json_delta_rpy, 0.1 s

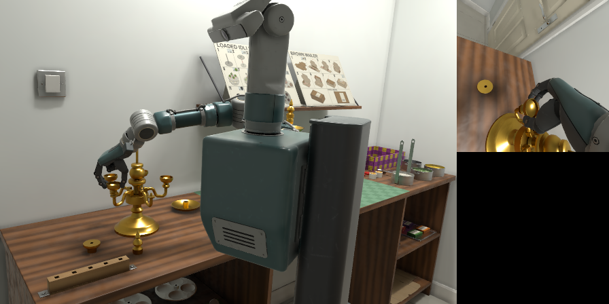R 611 -150 184, 12 -23 -97, 88 47 0, 37, tips 15 21 124, 24 72 125, 6 73 125, -10 43 56, -22 42 51. Base. Camera -235 632 534, 48 -85 -21, -86 -50 5

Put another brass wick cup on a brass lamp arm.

{"arm": {"grip": 0.23}}
